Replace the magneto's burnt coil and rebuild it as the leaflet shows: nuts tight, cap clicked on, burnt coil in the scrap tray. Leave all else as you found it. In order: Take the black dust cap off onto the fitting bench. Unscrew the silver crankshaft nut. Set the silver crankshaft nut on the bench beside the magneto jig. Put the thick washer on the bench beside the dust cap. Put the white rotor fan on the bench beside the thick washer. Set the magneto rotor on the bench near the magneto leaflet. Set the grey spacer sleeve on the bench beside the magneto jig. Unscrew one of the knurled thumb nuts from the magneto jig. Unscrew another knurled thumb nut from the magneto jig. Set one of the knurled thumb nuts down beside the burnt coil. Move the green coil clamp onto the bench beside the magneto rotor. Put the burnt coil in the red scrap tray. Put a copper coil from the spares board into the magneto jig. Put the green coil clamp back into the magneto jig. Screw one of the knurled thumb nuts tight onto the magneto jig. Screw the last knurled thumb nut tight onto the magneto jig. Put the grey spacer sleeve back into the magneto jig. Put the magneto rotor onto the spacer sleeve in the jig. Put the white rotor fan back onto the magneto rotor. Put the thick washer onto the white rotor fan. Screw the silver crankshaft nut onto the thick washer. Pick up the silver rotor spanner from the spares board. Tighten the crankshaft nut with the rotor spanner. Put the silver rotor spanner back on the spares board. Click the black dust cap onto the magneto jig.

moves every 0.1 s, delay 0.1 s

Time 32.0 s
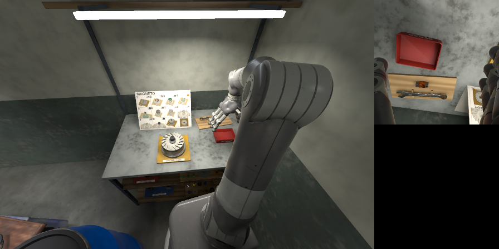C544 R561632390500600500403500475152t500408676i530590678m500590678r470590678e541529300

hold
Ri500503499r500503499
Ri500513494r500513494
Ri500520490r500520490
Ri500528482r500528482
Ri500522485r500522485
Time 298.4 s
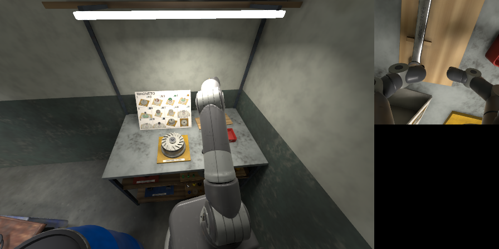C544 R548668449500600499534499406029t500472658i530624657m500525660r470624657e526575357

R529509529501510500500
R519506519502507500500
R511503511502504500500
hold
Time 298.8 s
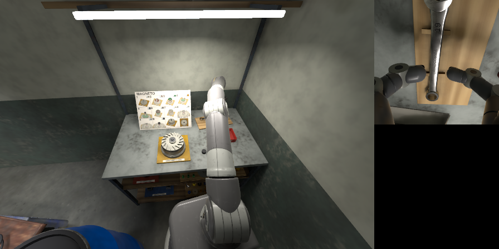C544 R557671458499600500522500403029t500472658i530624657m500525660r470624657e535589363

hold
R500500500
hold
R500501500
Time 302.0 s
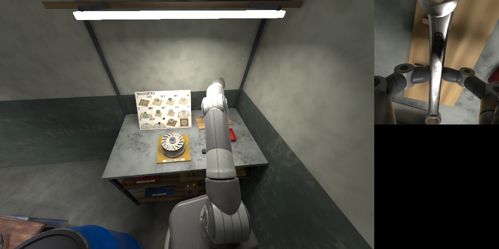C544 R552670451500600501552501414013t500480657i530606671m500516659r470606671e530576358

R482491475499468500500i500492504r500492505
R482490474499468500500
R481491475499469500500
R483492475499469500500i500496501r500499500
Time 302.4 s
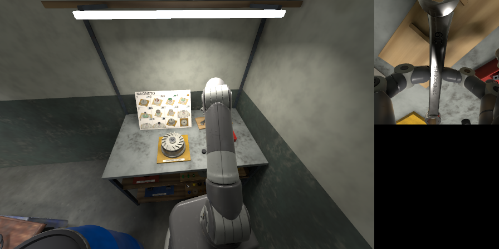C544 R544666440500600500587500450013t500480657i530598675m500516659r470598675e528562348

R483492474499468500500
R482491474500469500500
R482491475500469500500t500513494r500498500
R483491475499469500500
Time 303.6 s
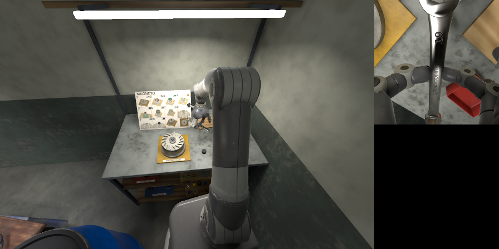C544 R520656406500600501557499582013t500480657i530594676m500517659r470594676e529537320

R483492475499468500500
R482491474499468501500
R482492475499469501500
R484498477500471500500
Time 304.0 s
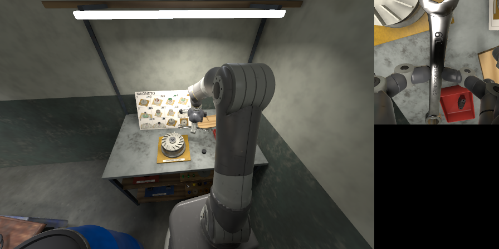C544 R512652395500600500510500599013t500480657i530594676m500517659r470594676e529532311

R486505480500475500500
R491511487499484500500
R496515495499493500500
R499512499e503502508
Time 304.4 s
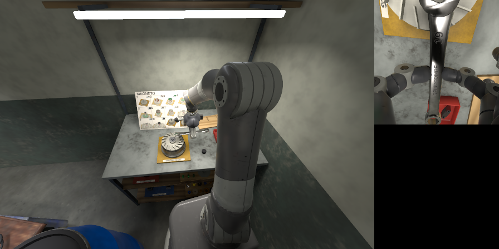C544 R508657388500600500484500599013t500480657i530594676m500517659r470594676e529532310

R500504500
hold
hold
hold
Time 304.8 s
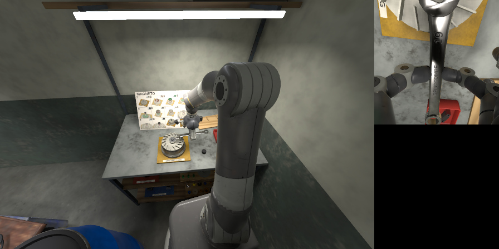C544 R508659389500600500484500599013t500480657i530594676m500517659r470594676e530532311

hold
R500500500
R499502499
R498504498
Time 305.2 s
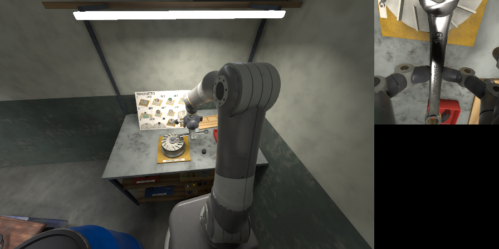C544 R508659388500600500484500599013t500480657i530594676m500517659r470594676e530532311

R498504498
R498504499500501500500
R498504499
R497503498
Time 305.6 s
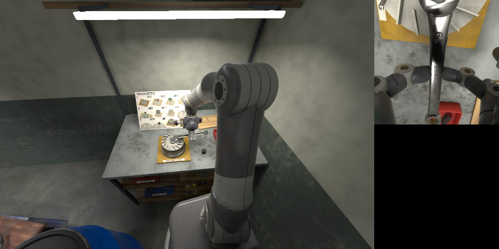C544 R507661388500600500485500599013t500480657i530594676m500517659r470594676e529533312

R496501498
R496499498
R495499498
R495499498m500478486
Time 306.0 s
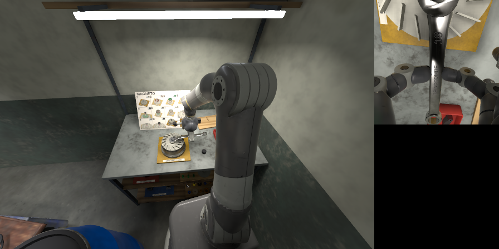C544 R505662387500600500485500599013t500480657i530594676m500517659r470594676e529533312

R495500498
R495500498
R495499498
R495499498
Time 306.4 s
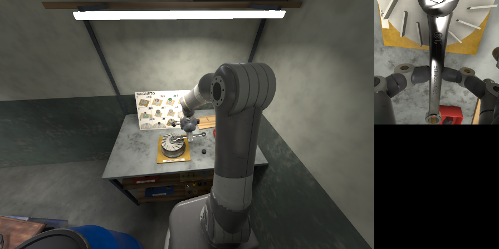C544 R503662386500600500485500599013t500480657i530594676m500516659r470594676e528533311

R495499498
R496500498
hold
R499499500
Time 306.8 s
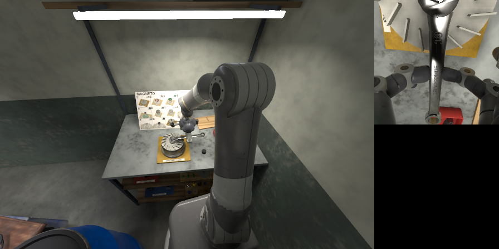C544 R502662385500600500485500599013t500480657i530594676m500516659r470594676e528532311

R499499500
hold
R499499498500502500500
R500499495500506500500
R500500490500511500500
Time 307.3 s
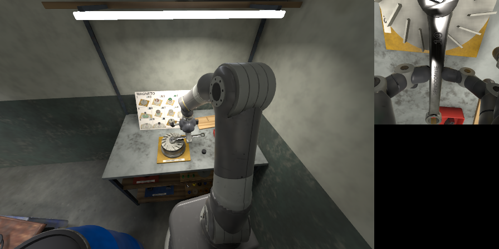C544 R502662384500600500489500599013t500480657i530594676m500516659r470594676e528532310

R500500485500516500500
R499499482500519500500
R498499480500520500500
R496499480499520500500
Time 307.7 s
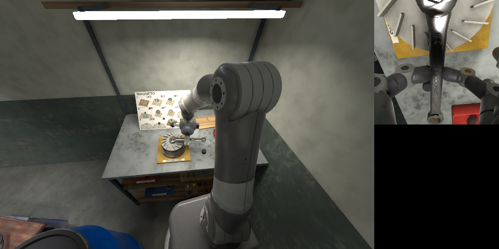C544 R502662378500600501516499599013t500481657i530594676m500517659r470594676e527530305

R495499481499520500500
R493499481500520500500
R492500481500520500500
R490500482499520500500
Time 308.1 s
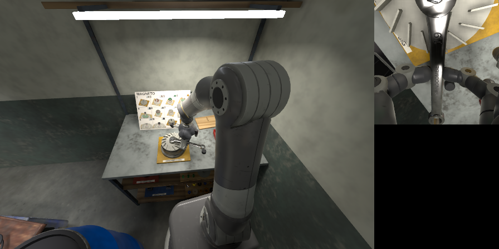C544 R500662371499600501544499590013t500482657i530594676m500518659r470594676e526528300

R489500482499521500500
R489499484500518499500
R490499487500513499500
R492500491499509500500t500510495
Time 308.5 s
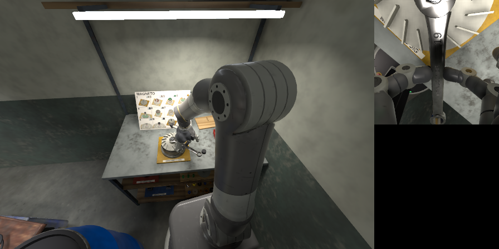C544 R497662365500600501566499575013t500482657i530594676m500519660r470594676e525527296

hold
hold
hold
hold
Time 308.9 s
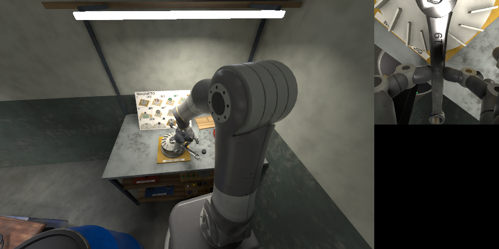C544 R496662365500600500569500573013t500482657i530594676m500518660r470594676e525527296

R496499497500503500500m500475485
R494499495500506500500
R491499493500510500500
R489500491500512500500
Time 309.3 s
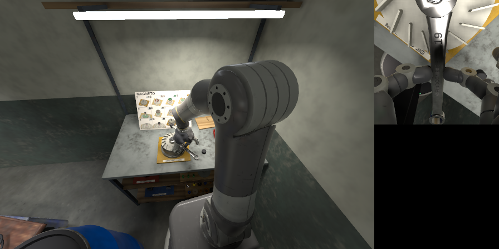C544 R495662363499600500575500566013t500482657i530594676m500519660r470594676e524527295

R489499491500511499500
R491499493500508499500
R493499496500504500500
hold
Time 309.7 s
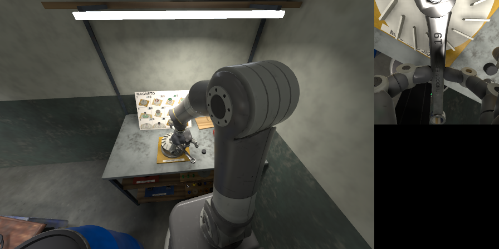C544 R493662361500600500582500557013t500482657i530594676m500519660r470594676e524527294

hold
R499500500500497500500
R502499502500494500500
R505499501500494500500
